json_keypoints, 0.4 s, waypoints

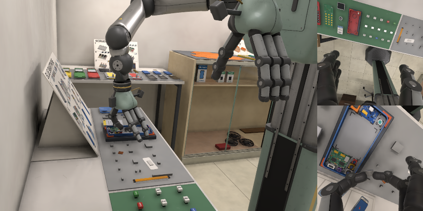R 468 -245 910, -8 3 -100, -46 89 6, 10, tips 0 -15 129, 23 82 143, 0 12 130, -23 90 140. L 408 197 1191, 0 0 -100, 0 -100 0, 126, tips 0 76 145, 23 -74 147, 0 -74 147, -23 -74 147. Base. Camera 769 556 1282, -45 -84 -30, -89 44 9
{"right": {"points": [478.0, -248.2, 1029.8, 475.0, -257.9, 909.3, 461.3, -231.4, 911.2], "thumb": [0.0, -15.3, 128.9], "index": [23.0, 81.8, 143.0], "middle": [0.0, 12.3, 130.4], "ring": [-23.0, 89.7, 139.6]}, "left": {"points": [408.8, 197.3, 1310.6, 408.5, 124.4, 1190.5, 408.4, 270.5, 1190.7], "thumb": [0.0, 75.7, 144.9], "index": [23.0, -74.1, 146.5], "middle": [0.0, -74.1, 146.5], "ring": [-23.0, -74.1, 146.5]}, "base": [0.0, 0.0, 0.000]}

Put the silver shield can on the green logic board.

{"right": {"points": [490.5, -311.8, 1027.5, 479.1, -310.3, 907.6, 479.7, -290.4, 909.5], "thumb": [0.0, -11.5, 126.9], "index": [23.0, 81.7, 143.0], "middle": [0.0, 7.8, 128.0], "ring": [-23.0, 92.4, 138.0]}, "left": {"points": [408.7, 197.4, 1310.5, 408.5, 124.6, 1190.4, 408.4, 270.7, 1190.6]}}
